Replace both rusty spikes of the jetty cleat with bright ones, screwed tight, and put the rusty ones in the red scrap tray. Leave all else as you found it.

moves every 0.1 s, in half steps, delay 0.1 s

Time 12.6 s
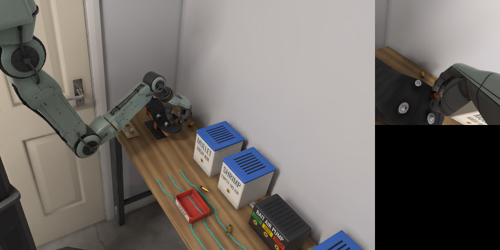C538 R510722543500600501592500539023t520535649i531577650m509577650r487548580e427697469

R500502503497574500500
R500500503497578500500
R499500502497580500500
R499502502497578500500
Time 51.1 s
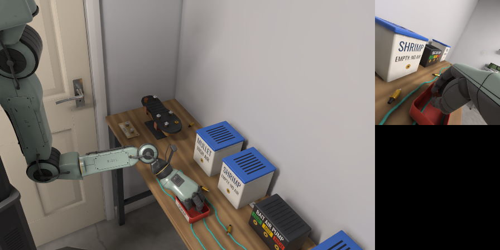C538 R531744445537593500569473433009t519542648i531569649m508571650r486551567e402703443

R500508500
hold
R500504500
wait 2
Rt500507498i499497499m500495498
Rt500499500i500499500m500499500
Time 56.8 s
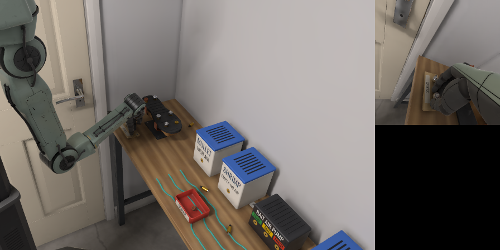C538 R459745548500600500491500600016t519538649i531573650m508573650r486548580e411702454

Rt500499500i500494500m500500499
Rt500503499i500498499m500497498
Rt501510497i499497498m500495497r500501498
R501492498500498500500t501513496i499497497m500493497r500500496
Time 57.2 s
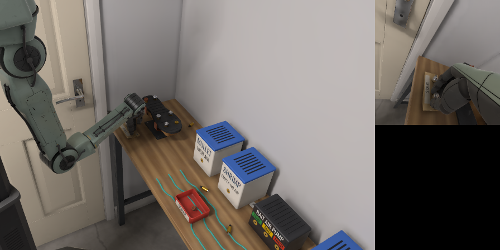C538 R459745548500600500491500600012t519539649i531568651m508571650r486548580e411702454

R501482498500496500500i499496498
R500468500500492500500t501511497i499495498r500500496
R502454501500488500500r500500497
R513436502501482498500r500500497
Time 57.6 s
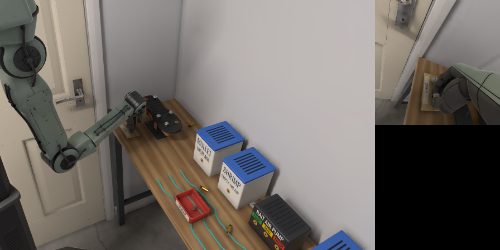C538 R459741548500600500488500599009t520541648i531569649m508571650r486548575e412702455

R531422505505476496500t501512496i499494498m499492497r500501497
R555422510509472491500t501514496i498493498r500501497
R576430510511468488500t501515495m499491496r500501497
R589440510512468487500i498493498r500501497
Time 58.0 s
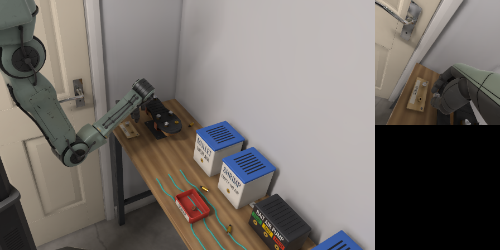C538 R466726549504600505471497596009t520541648i531568649m508570650r486549571e420700462

R596452510511468485500
R601464504505468489500r500501498
R600472495498470496500
R589486485490474503500
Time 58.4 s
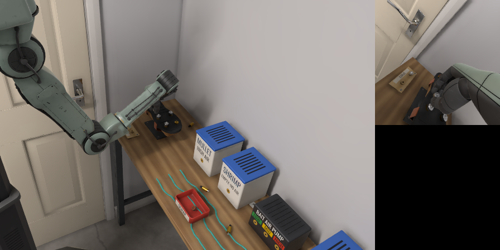C538 R487715551511598514447494585009t520542648i531568650m508570650r486550568e438692471

R580498478485478507500
R564504477483476507500
R548506481484474508500
R539510484487472508500
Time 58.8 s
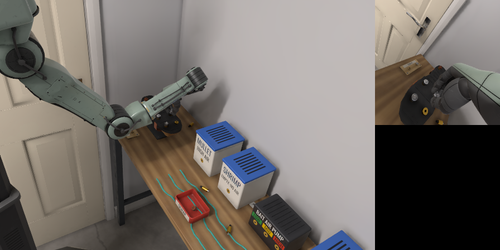C538 R505713547505600507431498573009t520542648i531568650m508570650r486551568e457679479

R525512489492466504500
R511512495496464502500
R503508500498474499500
R500504500498486499500
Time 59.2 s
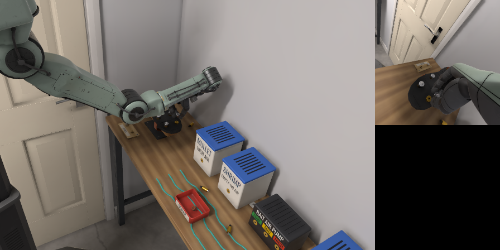C538 R511716544499600501415499553009t520542648i531568650m508570650r486551568e468667486

R498502499498492499500t500512497i499494498m500493498r500501499
Rt499510497i499495498m500494498
hold
hold
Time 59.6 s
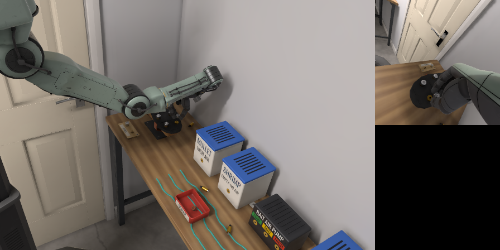C538 R511717544500600500411500546009t520541648i531568650m508570650r486551567e469664487

Rt500510497
hold
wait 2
R498510496500494500500
R495518494500492500500
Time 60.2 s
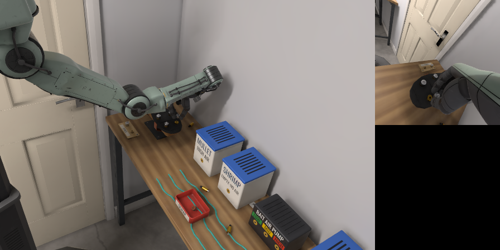C538 R511717544500600500412500547009t519541648i531568650m508571650r486552567e469664487

R495518494500494500500
R496514495500496500500
R500510497
R500508500
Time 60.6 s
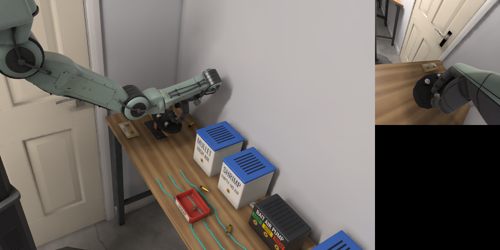C538 R510721542500600500409500542009t519541648i531568650m508571650r486552567e468665487

R500508500
R500508500
hold
Rt501512496m500493497
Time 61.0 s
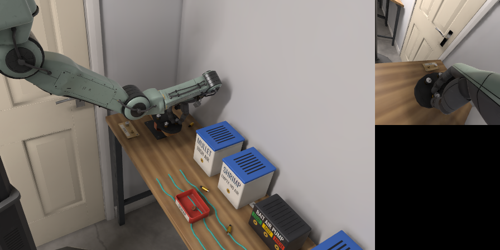C538 R510722542500600500409500542009t519541648i531568649m508570650r486552567e468665487

Rt501514496i499494499m500492497
Rt501516495i499493498m500492496
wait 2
R500504500500516500500
R498502499500536500500
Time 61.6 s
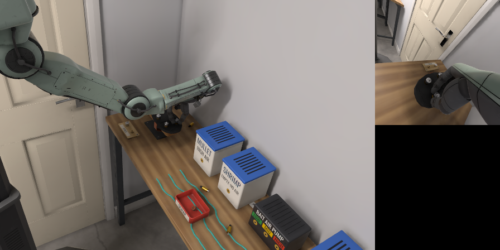C538 R510722542500600500409500542008t519541648i531567650m508570650r486552567e468665487

R498502499500556500500
R498502499500572500500
R498502499500578500500
R498502499500580500500
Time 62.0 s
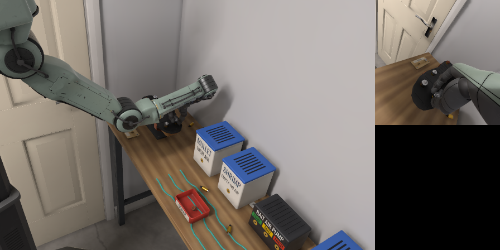C538 R510722542500600500433500574008t519541648i531567650m508571650r486552567e461676479

R498502499500582500500
R498502499501582498500
R498502499501580498500
R498502499500578500500
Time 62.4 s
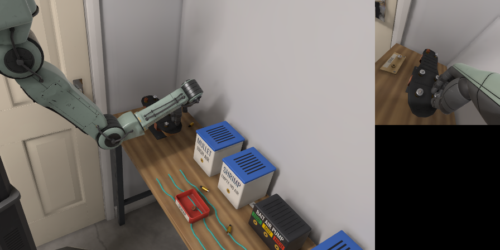C538 R509722542500600500488500599008t519541648i531567650m508571650r486552567e447688471

R498502499500576500500
R498502499500574500500t503515495m499490496
R498502499500572500500
R498502499500570497500
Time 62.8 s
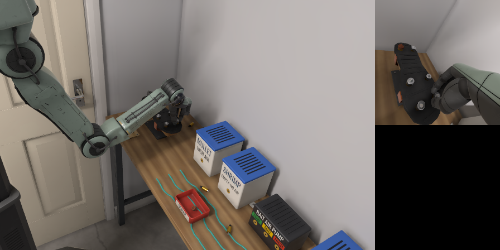C538 R509722543499600500545500589008t519542648i531568650m508571650r486552567e435695467

R498502499498568499500
R498500499498570499500
R498500499498570499500
R498500499498572499500
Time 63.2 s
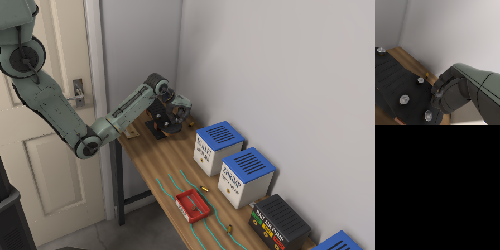C538 R509722543500600500584500554008t520542648i531568650m508571650r486552567e428697468

R500498497500574500500
R500498497500576500500
R498496499497576500500
R498496499497578500500
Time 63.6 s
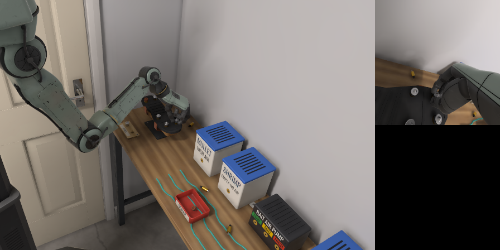C538 R509722543500600501600500501008t520542648i531568650m508570650r486552567e428695475

R498496499497580500500
R497494498498570499500
R497494498498554499500
R497492498499532502500
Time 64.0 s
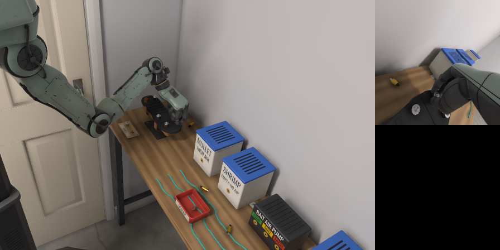C538 R509722543500600501584500446008t521542648i531569650m508570650r486552567e433688488

R498492496499512502500t500514496i498491497m500492497
hold
R497494498
Ri498492497m500493497
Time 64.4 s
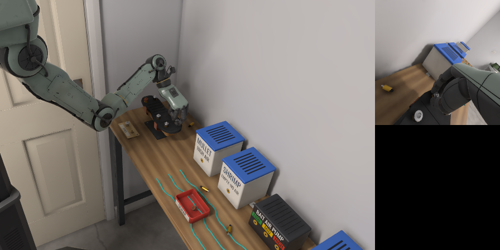C538 R510722543500600500575500434008t521542648i532568650m508570650r486552567e435685491

Rt500507498i499496498m500496498
R497496498t500499500i499500500m500499500
R497498498502496501500i500501500m500501500
R497500498502490501500t500499500
R498502499500480500500t500499500i500500499m500501500
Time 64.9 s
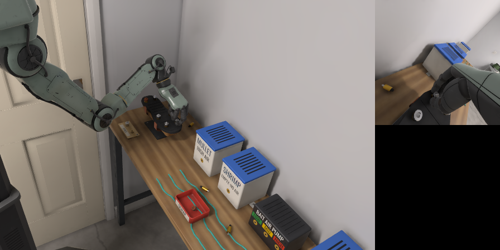C538 R509722543500600500576500436012t521540649i532571651m508571651r486552567e435685491

R498502499500468500500t500498500i500501500m500501500
R498502499500450500500t499494500i499505500m500506500r500499501
R498502499500432500500i499507500m500507499r500498506
R500500497500424500500t499497500i499507499m500505499r500496508
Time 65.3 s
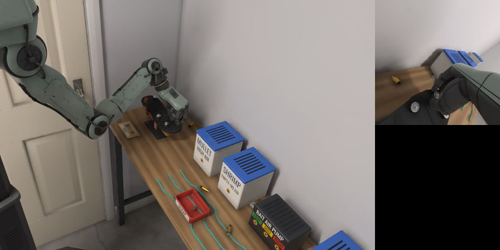C538 R509722543500600500593500462018t521537649i532574650m508575650r486551567e432689485

R500500497500424500500t499500500i499502500m500501500r500497508
R501500498503426500500m500499500r500499507
R501500498503426500500i500498500
R501500498502428501500r500501503
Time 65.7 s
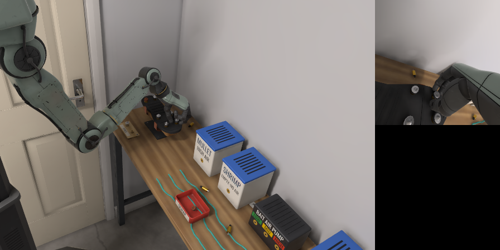C538 R509722543500600500598500519023t520535649i530578650m508577650r486548577e427695474

R501500498502430501500
R501500498503432500500r500500501
R501498498503432500500
R501498498502432501500
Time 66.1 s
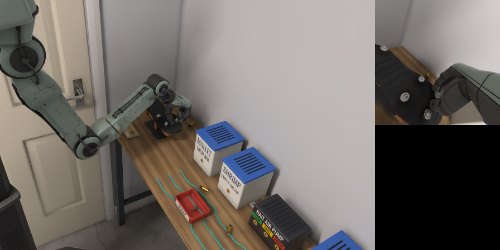C538 R509723542500600500574500567022t520535649i531577650m508577650r486548579e428697467

R503498500502430501500
R503500500502428501500
R503500500500426500500
R502500501500424500500
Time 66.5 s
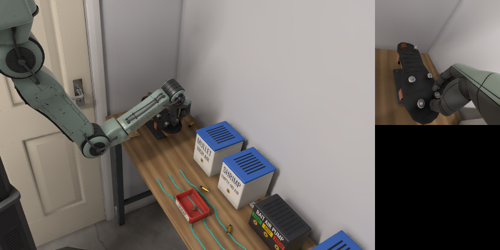C538 R509722542500600500528500596022t520535649i531577650m508577650r486548580e436694467

R502500501500422503500
R503500500500422503500
R503498500499422502500
R501498498499420502500
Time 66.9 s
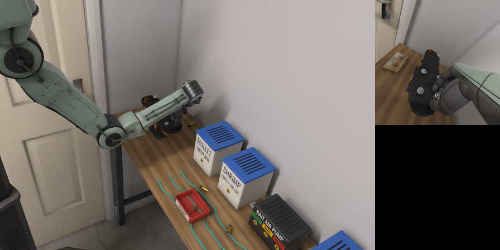C538 R510723542501600500469500595022t520535649i531577650m508577650r486548580e450687472

R500498500499420502500
R500498503499422502500
R500498503500432500500
R500498500500452500500
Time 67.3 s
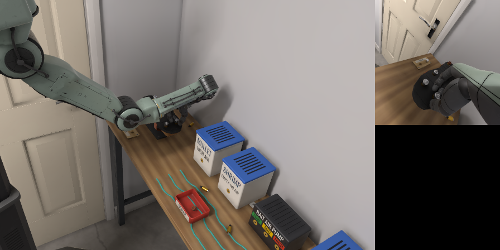C538 R510723542500600500420500560022t520536649i531577650m508577650r486548580e463673481

R500498500499470502500
R500498500499484502500
R500498500500494500500
hold
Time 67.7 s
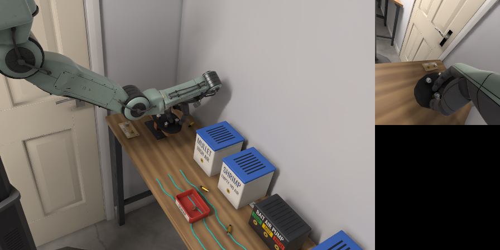C538 R510722542499600500409499542022t520536649i531577650m508577650r486548580e468665487

hold
R500500500
hold
Rt500503500i500497500m500497500
Rt500505500i500495500m500495500
R502498501m500495500
Rt500504500i500495500m500495500
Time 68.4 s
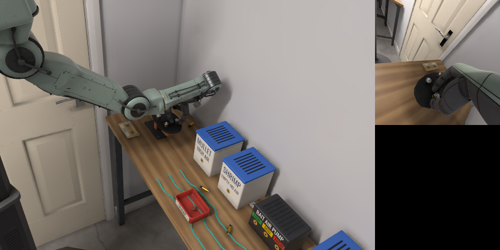C538 R510722542500600500409500542016t520539649i531573650m508574650r486548580e468665487

Rt500499500i500495500m500495500
Ri500495500m500499500
R500500500500502500500t500503499i500499499m500498499
R500500500500504500500t500509498i499498499m500496498r500500498
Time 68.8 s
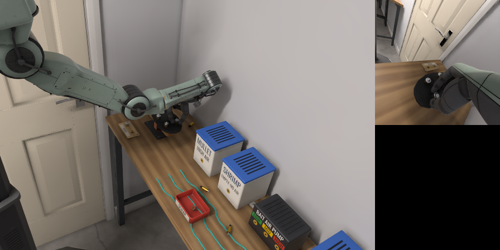C538 R510722543500600500409500543013t520538649i531569650m508571650r486548580e468665487

R500500500500514500500t501514496i498496498m500494497r500500496
R500500500500528500500t500510498m500495498
R500500500500546500500r500500496
R498500499500564500500t500509498r500500497
